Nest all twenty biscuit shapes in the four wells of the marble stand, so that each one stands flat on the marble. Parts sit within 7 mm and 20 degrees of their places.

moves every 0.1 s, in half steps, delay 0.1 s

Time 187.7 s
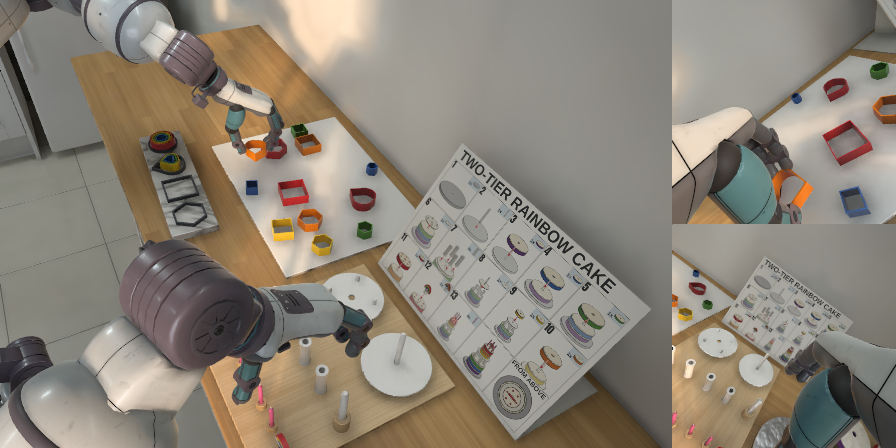C544 R497644340500600500584500554119t521486652i530630654m506630655e410651255 L462688509503600502405503470041t521474653i534412654m508412654e337620561

L416500499497560500500e402532529
L415502500496560502500e406536525
L415502500497560503500e413536520
L415502500499560501500e424538514
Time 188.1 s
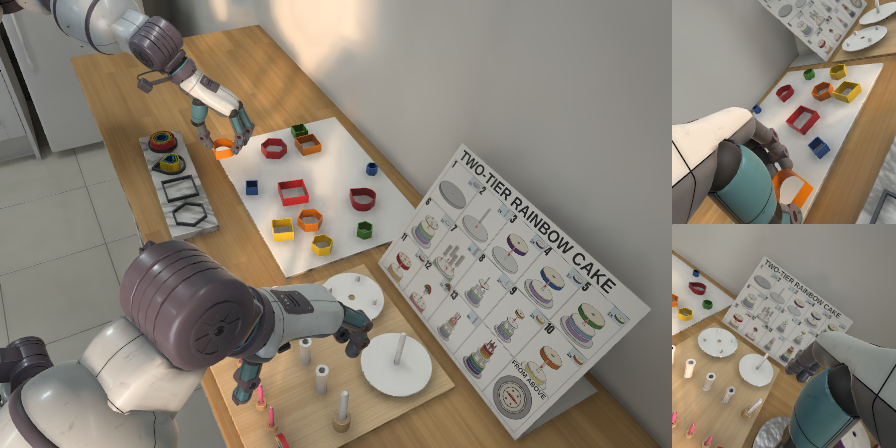C544 R497644340500600500584500554119t521486652i530630654m506630655e410651255 L443688508503600501401503515041t521474653i534412654m508412654e315627567

L416506499497562503500e431540512
L419508499497560503500e444536508
L426510500497554503500
L436512498497546503500
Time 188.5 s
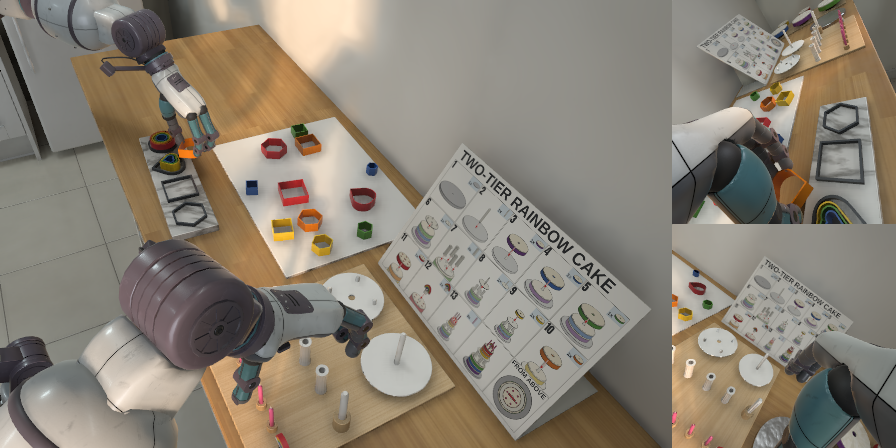C544 R497644340500600500584500554119t521486652i530630654m506630655e410651255 L425689508503600500418503557041t521474653i534412654m508412654e300635570

L455512499497534503500
L470508500497522503500
L484504499499512504500
L496502499500504503500
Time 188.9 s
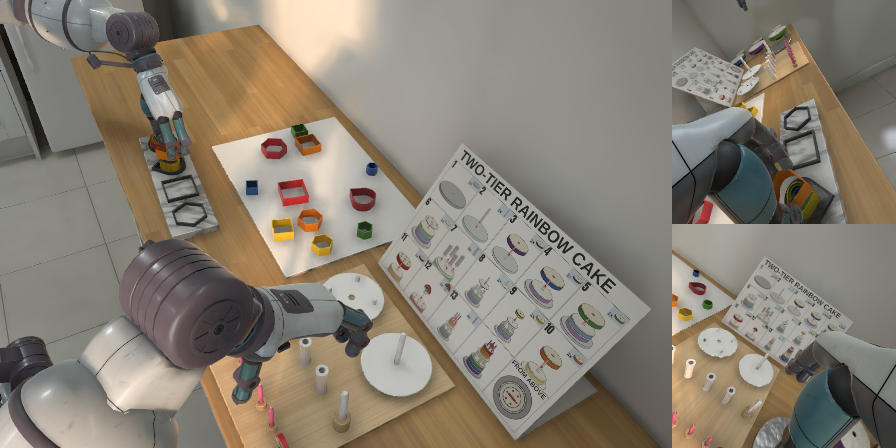C544 R497644340500600500584500554119t521486652i530630654m506630655e411651255 L414691507503600498436503577041t521474653i534412654m508412654e294640570

hold
hold
hold
L501504501500494500500
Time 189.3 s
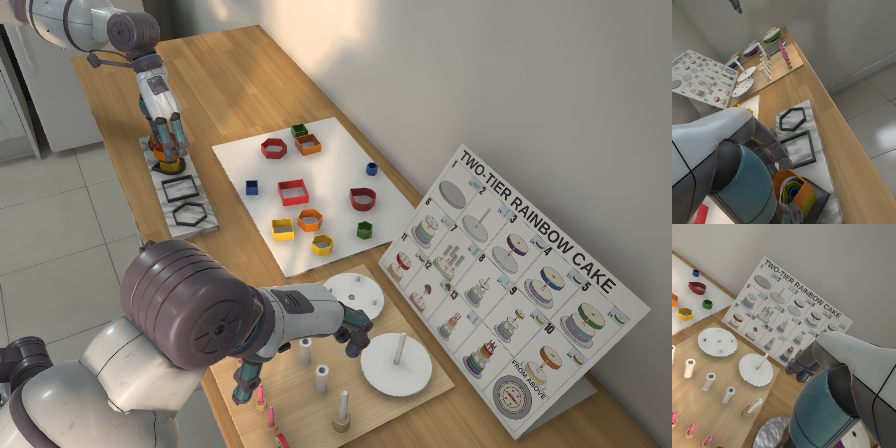C544 R497644340500600500584500554119t521486652i530630654m506630655e411651255 L413691507502600498437502578041t521474653i534412654m508412654e294640570

L504510501500488500500
L503512500500488500500
L501512501
L500510500500498500500
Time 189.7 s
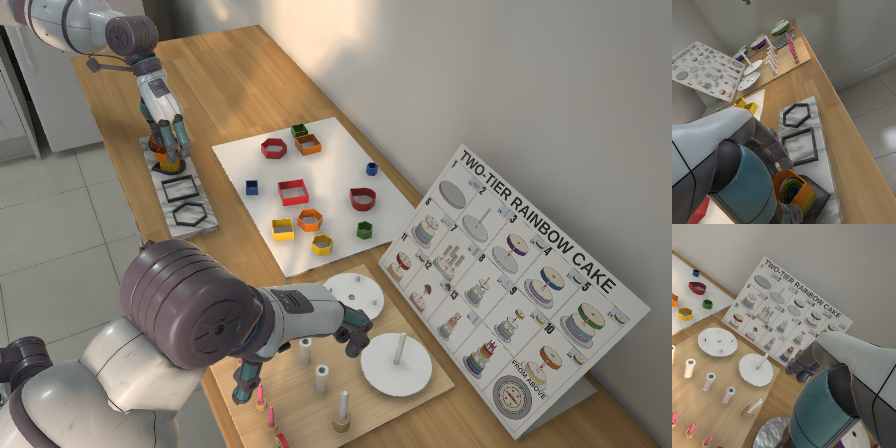C544 R497644340500600500584500554119t521486652i530630654m506630655e411651255 L414693507502600498432502573041t521474653i534412654m508412654e293641570

L500512500
L499512501500502500500t500490498m501504499e497498500
L499512501500504500500
L499510501500506500500
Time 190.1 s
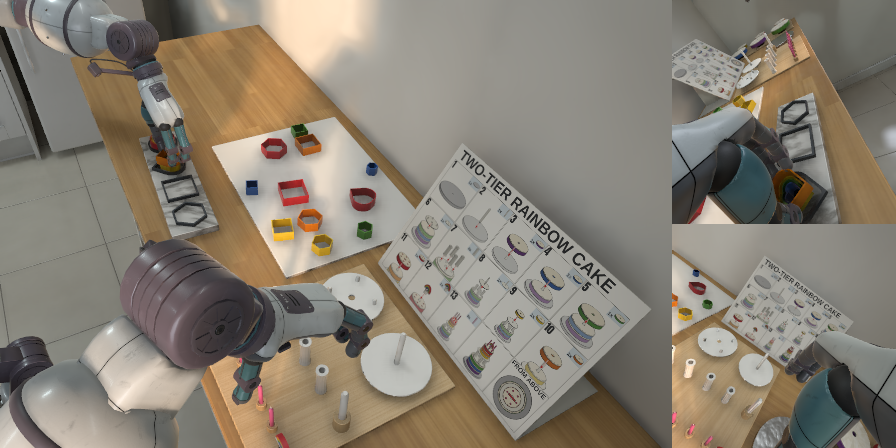C544 R497644340500600500584500554119t521486652i530630654m506630655e411651255 L414695508502600498433502574041t521474653i534412654m509412654e293641570

L499512501
L500510500
L500510500
L500510500
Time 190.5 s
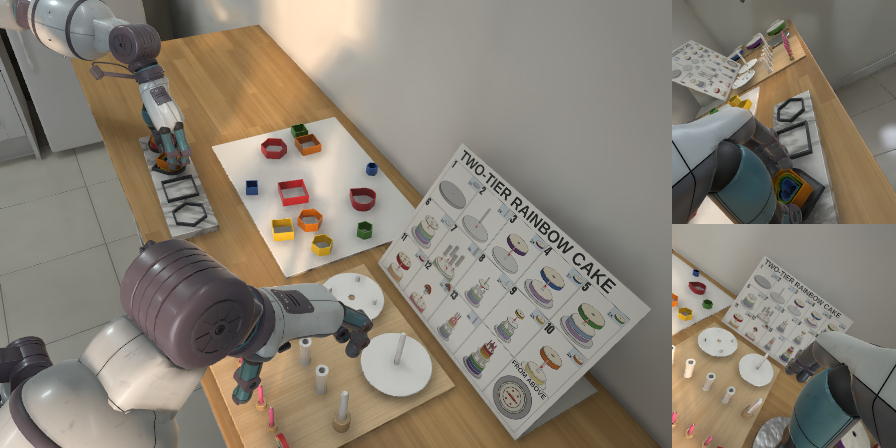C544 R497645340500600500584500554119t521486652i530630654m506630655e410651255 L414698508501600498434502575041t521473653i534412654m509412654e293642570

L500512500
L500512500
L500500500
hold
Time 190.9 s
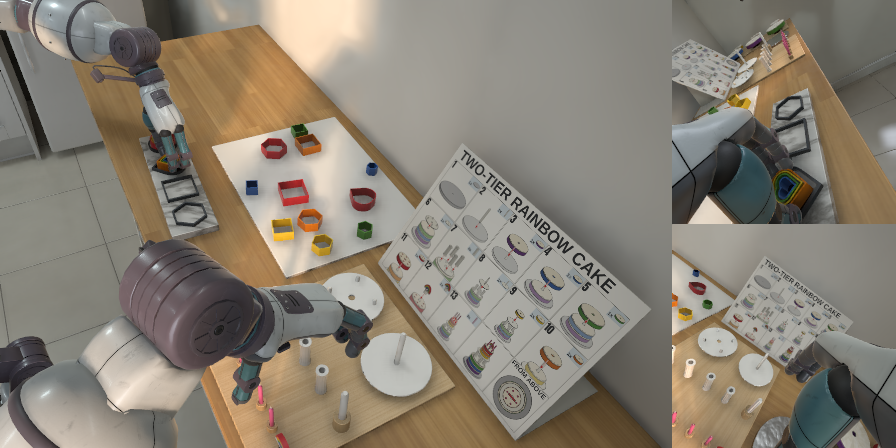C544 R497644340500600500584500554119t521486652i530630654m506630655e410651255 L414699508502600498434503575041t521474653i534412654m509412654e294643571

hold
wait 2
Lt502490499
hold
Lt501495500i500502500m500502500
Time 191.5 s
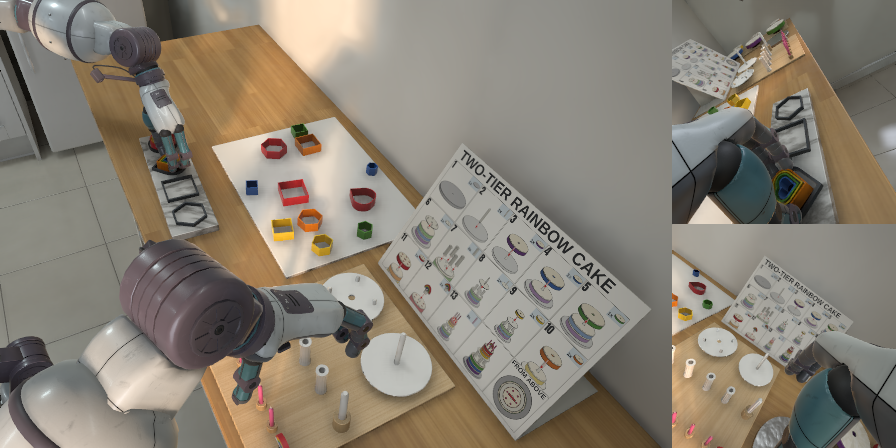C544 R497644340500600500584500554119t521486652i530630654m506630655e410651255 L414699508501600498434502575041t521474653i534412654m509412654e294643571

L500502500t499500500i499500500m500499500
Lt499501500i500499500
Lm500499500
Lt500501500i500499500m500499500
